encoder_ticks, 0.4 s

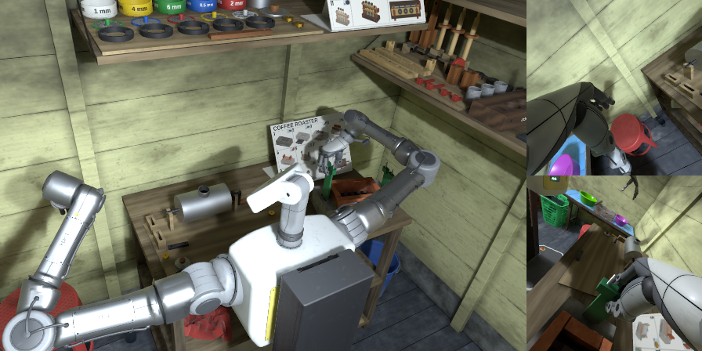R joints 45 98 -36 95 137 -83 -64, 500 -501 221, -6 2 -100, 21 98 1, 3, tips 17 40 134, 25 59 135, 6 59 136, -12 56 130. L joints 10 86 26 129 84 -92 39, 483 469 322, 0 0 -100, -100 0 0, 104, tips 9 10 133, 25 -112 135, 7 -113 135, -11 -113 131. Torso joints 652. Base. Camera -594 500 1202, 69 -43 -58, -49 -87 7
2560,3163,1637,3132,3601,1109,1316,3,17,40,134,25,59,135,6,59,136,-12,56,130,2158,3022,2340,3515,3009,1004,2496,104,9,10,133,25,-112,135,7,-113,135,-11,-113,131,652,0,0,2048

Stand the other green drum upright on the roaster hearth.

2548,3172,1636,3137,3611,1142,1332,0,12,57,128,23,49,132,6,54,133,-12,55,130,2158,3022,2341,3515,3009,1004,2496,104,9,10,133,25,-112,135,7,-113,135,-11,-113,131,652,0,0,2048
